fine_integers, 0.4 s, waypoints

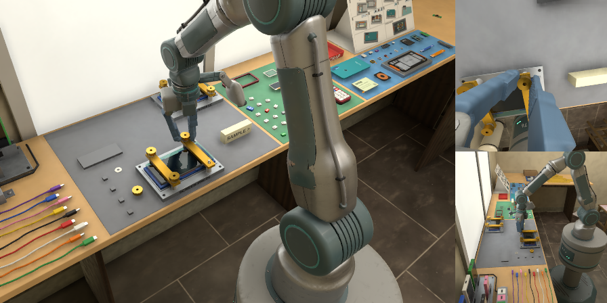R 452 -214 59, -5 -4 -100, -74 -66 6, 23. Base. Camera 22 474 760, 30 -67 -68, -88 -47 6
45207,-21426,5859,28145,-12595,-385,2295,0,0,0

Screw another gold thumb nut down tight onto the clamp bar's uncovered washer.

44976,-21144,5819,26508,-15815,-503,1484,0,4,1
